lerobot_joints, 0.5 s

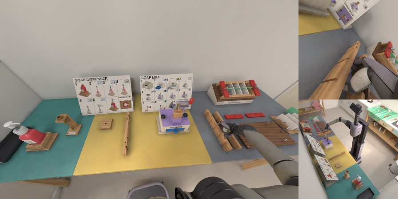R joints 132 106 26 74 -80 -30 -26, 360 -584 16, -1 -4 -100, 98 -18 -1, 34, tips 12 16 104, 20 63 106, 5 63 105, -9 34 55. Torso joints 829. Base. Head -12 46. Camera 129 -20 683, 68 -14 -72, -20 -98 0
{"j1.pos": 132.2, "j2.pos": 106.4, "j3.pos": 26.4, "j4.pos": 73.7, "j5.pos": -80.4, "j6.pos": -30.1, "j7.pos": -26.1, "grip.pos": 43, "thumb_x.pos": 12.3, "thumb_y.pos": 16.0, "thumb_z.pos": 104.3, "index_x.pos": 19.8, "index_y.pos": 62.7, "index_z.pos": 105.8, "middle_x.pos": 5.5, "middle_y.pos": 63.1, "middle_z.pos": 104.9, "ring_x.pos": -8.6, "ring_y.pos": 33.8, "ring_z.pos": 55.0, "t1.pos": 828.9, "forward.pos": 0.0, "left.pos": 0.0, "turn_left.pos": 0.0, "pan.pos": -11.6, "tilt.pos": 45.8}

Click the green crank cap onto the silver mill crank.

{"j1.pos": 132.3, "j2.pos": 106.5, "j3.pos": 26.2, "j4.pos": 73.6, "j5.pos": -80.2, "j6.pos": -30.0, "j7.pos": -26.3, "grip.pos": 29, "thumb_x.pos": 12.4, "thumb_y.pos": 21.8, "thumb_z.pos": 104.4, "index_x.pos": 19.9, "index_y.pos": 55.1, "index_z.pos": 104.9, "middle_x.pos": 5.5, "middle_y.pos": 57.5, "middle_z.pos": 104.9, "ring_x.pos": -8.6, "ring_y.pos": 33.7, "ring_z.pos": 55.1, "t1.pos": 828.9, "forward.pos": 0.0, "left.pos": 0.2, "turn_left.pos": 0.0, "pan.pos": -11.5, "tilt.pos": 45.8}
